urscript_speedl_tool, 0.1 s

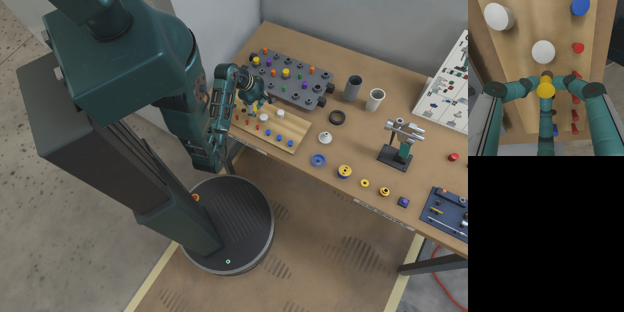R -43 934 640, 0 100 0, -94 0 -34, 20, tips 0 -19 152, 16 9 153, -15 9 153. Base. Camera 981, -11 90 42, 99 13 0

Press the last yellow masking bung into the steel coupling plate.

speedl(in_tool([0.002, -0.176, -0.082, 0.00, -0.01, 0.19]), a=5)
rq_move(246)
set_thumb([0.000, 0.000, 0.000])
set_index([0.000, 0.000, 0.000])
set_middle([0.000, 0.000, 0.000])
set_base([0.000, 0.000, 0.00])
